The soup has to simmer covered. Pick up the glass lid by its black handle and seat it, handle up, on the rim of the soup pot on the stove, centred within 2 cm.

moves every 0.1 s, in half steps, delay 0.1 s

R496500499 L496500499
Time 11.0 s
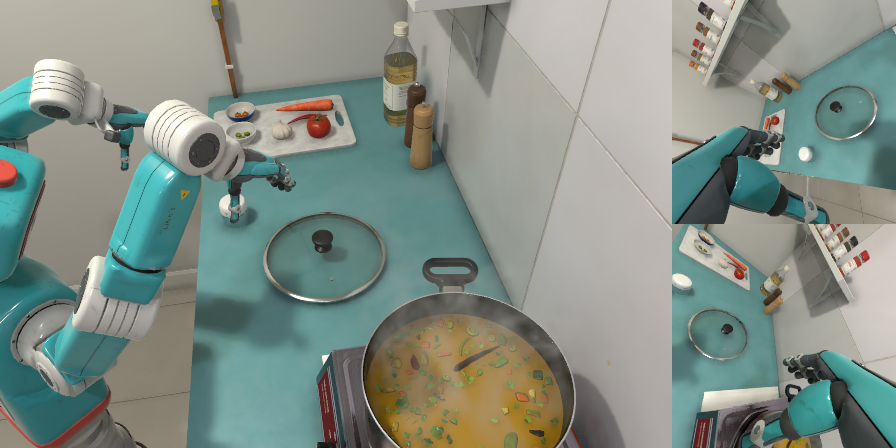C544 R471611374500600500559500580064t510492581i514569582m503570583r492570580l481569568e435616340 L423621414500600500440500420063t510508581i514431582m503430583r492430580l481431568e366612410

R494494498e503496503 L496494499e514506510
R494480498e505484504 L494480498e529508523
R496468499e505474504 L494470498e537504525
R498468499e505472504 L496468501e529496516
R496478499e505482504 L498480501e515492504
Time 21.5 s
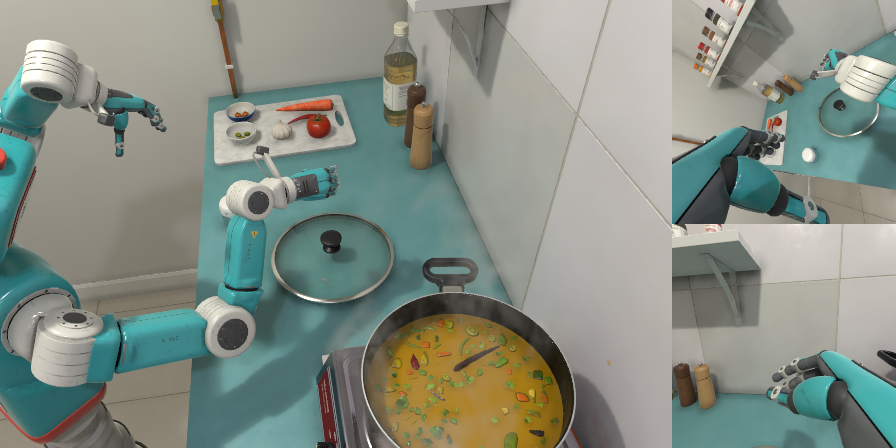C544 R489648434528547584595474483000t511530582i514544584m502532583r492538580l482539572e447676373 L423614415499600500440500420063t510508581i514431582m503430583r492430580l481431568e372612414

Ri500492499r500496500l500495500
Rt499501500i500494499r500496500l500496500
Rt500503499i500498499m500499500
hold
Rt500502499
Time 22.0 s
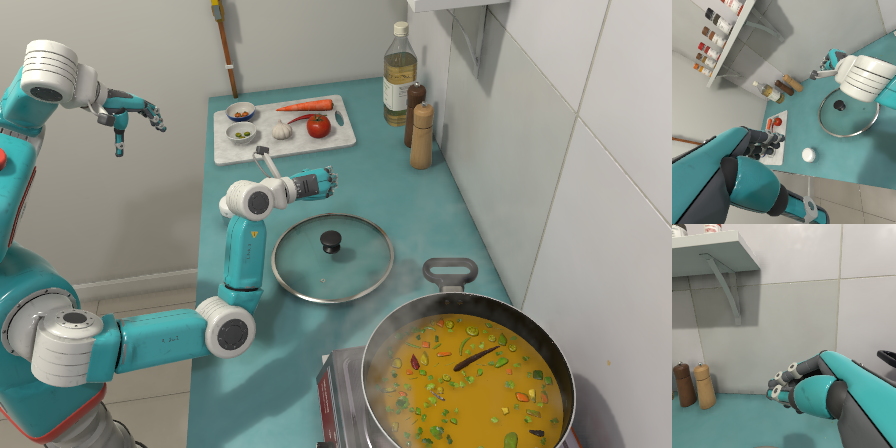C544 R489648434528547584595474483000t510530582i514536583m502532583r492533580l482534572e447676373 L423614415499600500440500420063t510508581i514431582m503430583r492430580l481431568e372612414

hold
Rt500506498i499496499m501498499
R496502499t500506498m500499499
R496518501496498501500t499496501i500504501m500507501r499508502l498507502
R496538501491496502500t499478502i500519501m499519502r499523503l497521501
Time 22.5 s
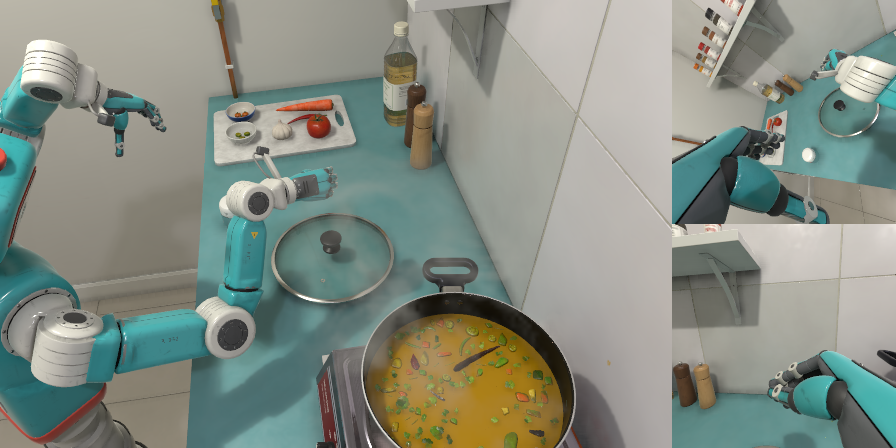C544 R489650434527548584595474484000t510531582i514537584m502533583r491534580l481535573e447676373 L423614415499600500440500420063t510508581i514431582m503430583r492430580l481431568e372612414

R495560503489494501500t500466501i501528500m499529501r500530501l499529498
R495576503487494503500t500469499i500525498m501527499r500523499l502523496
R495586503484492504500m501518498r501511498l502514496
R495590505482492503500m501509498r501507498l502506497
R495586505485492502500
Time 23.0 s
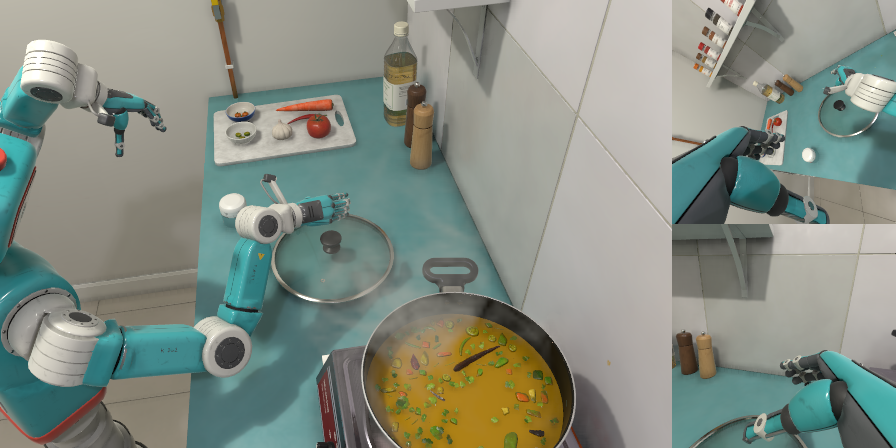C544 R488671435521559578597475493059t510496582i514564584m503565583r491563581l481565570e444684368 L423614414499600500440500420063t510508581i514431582m503430583r492430580l481431568e372612414

R493578502487494503500
R493564502489494503500e495510488
R495552503489494501500
R498540501491496502500
R496528501
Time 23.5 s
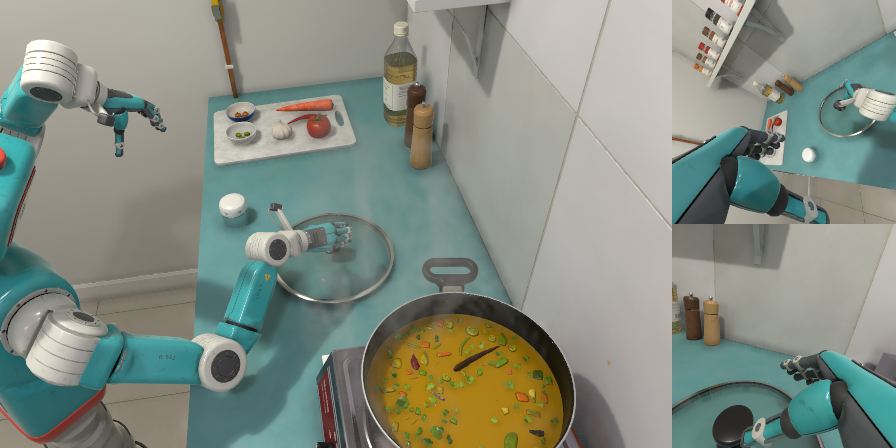C544 R488687436515567573597477500061t510495582i514564584m503567583r492567580l482566569e442688365 L423614414499600500440500420063t510508581i514431582m503430583r492430580l481431568e372612414

R496514499498498501500
R496504499498500499500
hold
hold
R496506505506500500500
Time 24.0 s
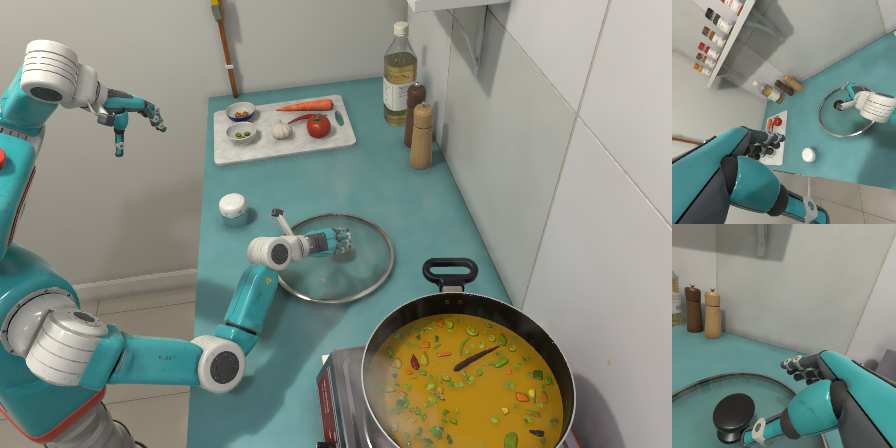C544 R488690436515568572597477501061t510495582i514565583m503567583r492567580l482566569e442689365 L423614415499600500440500420063t510508581i514431582m503430583r492430580l481431568e372612414

R496518513513502497500
R495528524520504495500
R494532528522504496500
R493534525524504496500
R494534523522504496500
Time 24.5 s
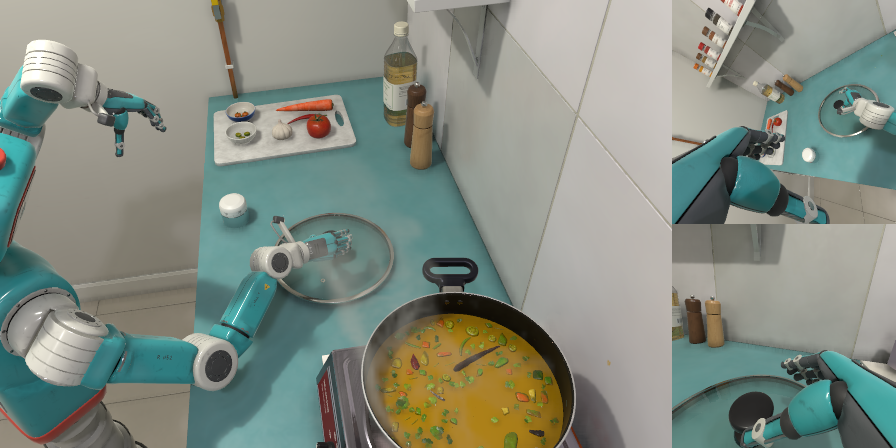C544 R488697442519554582597475494061t510495582i514565583m503567583r492567580l482566569e436692369 L423614415499600500440500420063t510508581i514431582m503430583r492430580l481431568e372612414

R495534519516502496500
R497532518509502498500
R499526512
R497518510502500501500
R497508503
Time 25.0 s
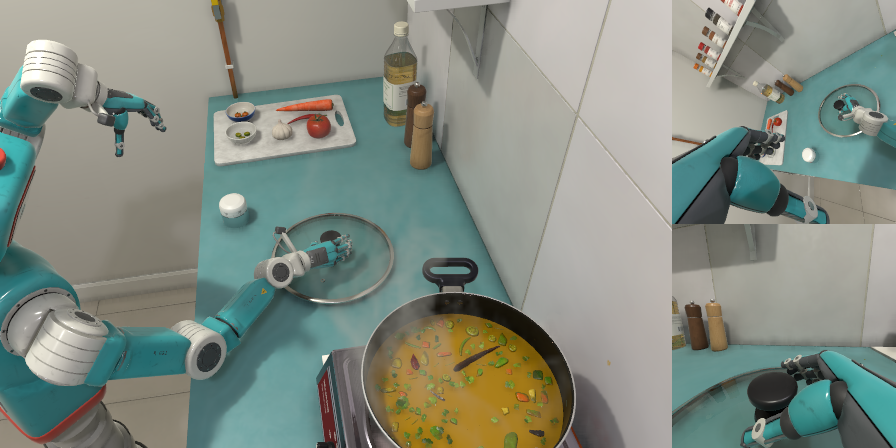C544 R488705447521547586596474491061t510495582i514565583m503567583r492567580l482566569e431693375 L423614415499600500440500420063t510508581i514431582m503430583r492430580l481431568e372612414

hold
hold
Rt500505500i500498499m500495500r500495500l500499501
Ri500498499
Ri500498499m500495500r500495500
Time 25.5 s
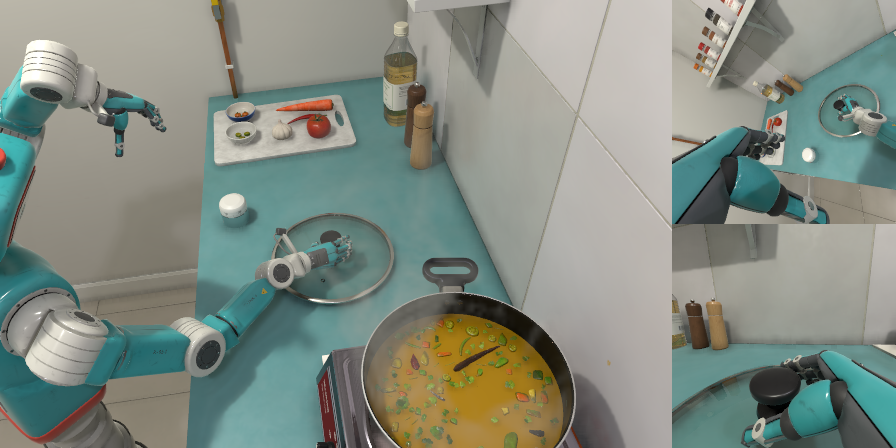C544 R488705447521547586596475491054t510499582i514563584m503563583r492563580l482566569e431693375 L423614415499600500440500420063t510508581i514431582m503430583r492430580l481431568e372612414

Rt500504500i500501499m500495500r500495500l500497501
Rt500504500i500505499m500495500r500495500l500496502
Rt500504500m500495500r500495500
Rt500504500i500505499m500495500r500495500l500494502
Rt500504500m500495500r500495500
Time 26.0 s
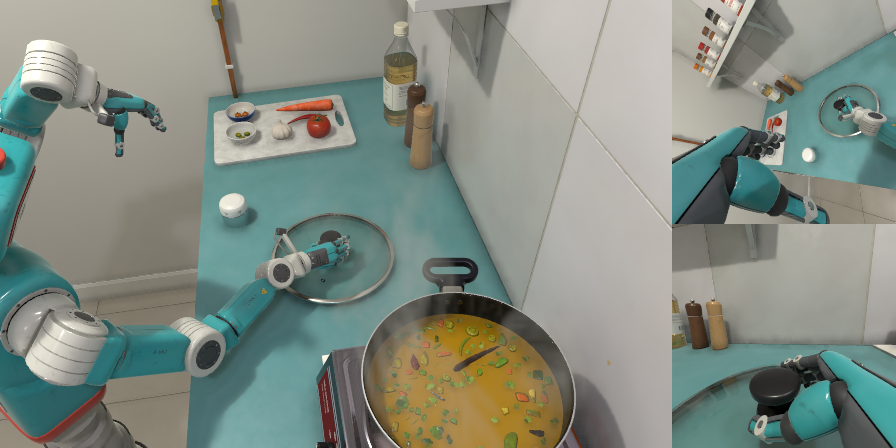C544 R488705447521547586596475491048t510504582i514566583m503556583r492556580l482561571e431693375 L423614415499600500440500420063t510508581i514431582m503430583r492430580l481431568e372612414

Rt500504500m500495500r500495500l500494501
Rt500504500i500501500m500495500r500495500l500495500
Rt500504500m500495500r500495500
Rt500504500m500495500r500495500l500496500
Rt500504500i500501500m500495500r500495500l500496500
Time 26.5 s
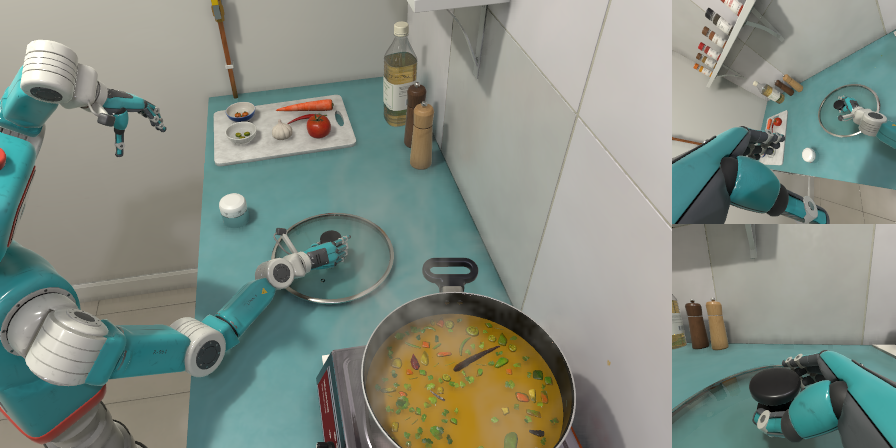C544 R488705447521547586596475491039t510510582i514568583m503548583r492548580l482553572e431693375 L423614415499600500440500420063t510508581i514431582m503430583r492430580l481431568e372612414

Rt500504500m500495500r500495500l500496500
Rt500504500m500495500r500495500l500496500
Rt500504500m500495500r499500500l500496500
Rt500504500m500495500r500501500l500496500
Rt500505500m500495500l499495500
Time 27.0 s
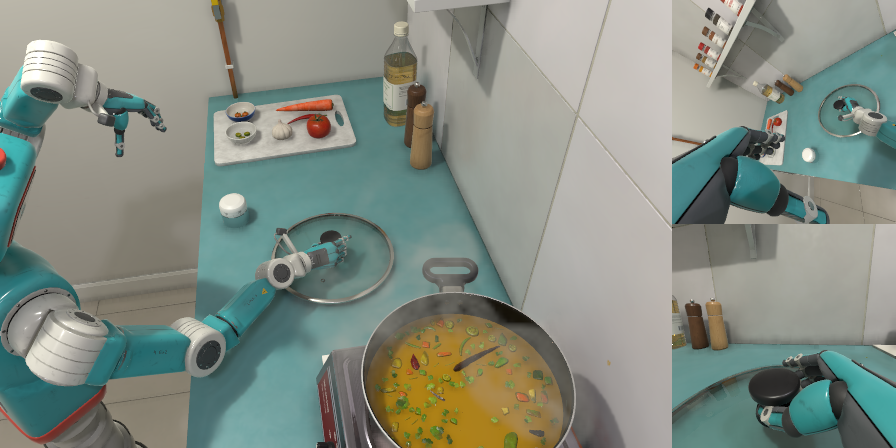C544 R488705447521547586596474491031t510515582i514568582m503542583r491546581l483548572e431693375 L423614414499600500440500420063t510508581i514431582m503430583r492430580l481431568e372612414

Rt500501500m500499500r500503500l499500500
Rt501510497i500495501m500497498l499504500
Rt502518494i500490502m500494497
Rt502523491i500488502m500492496l499503500
Rt501514496i500495501m501493497
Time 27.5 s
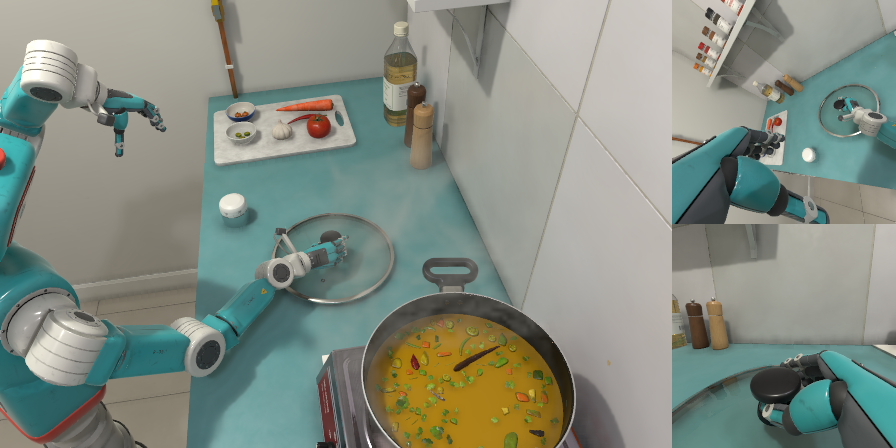C544 R487705447521547586596474491023t510519581i514560584m502543583r491549581l482551572e431693375 L423614415499600500440500420063t510508581i514431582m503430583r492430580l481431568e372612414

R497496497t501514496i500497501m501490496r500497499l500498500
Rt501516494i499496500m501488495l500499500
Ri499494501
Rt501514495i499497500m501490496l499500500
Rt501516495i500497501
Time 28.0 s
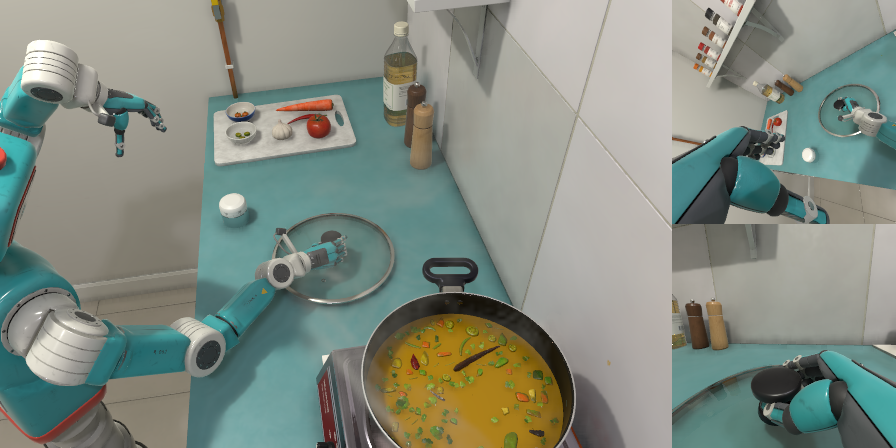C544 R488705447521547586596474491023t510519582i514561584m502542583r491548580l482550572e431693375 L423614415499600500440500420063t510508581i514431582m503430583r492430580l481431568e372612414

Rt501518493i500494500m501489495
Rt501520493i499493501
R495496496t501514495i499498500m500491496r501500500
Rl500499500
hold
